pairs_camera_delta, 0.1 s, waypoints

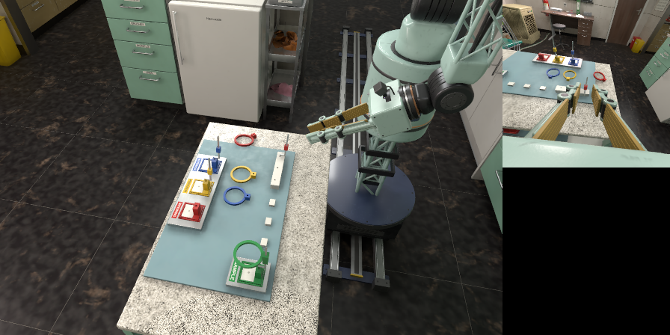R 186 -101 980, -82 24 51, 21 -71 67, 31. Base. Camera 788, 0 -69 -73

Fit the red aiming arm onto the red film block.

position x=-14 y=+4 z=+8 rotation rx=-1.0 ry=+2.5 rz=-2.6 | base forward=+0 left=+0 turn_left=+0.0
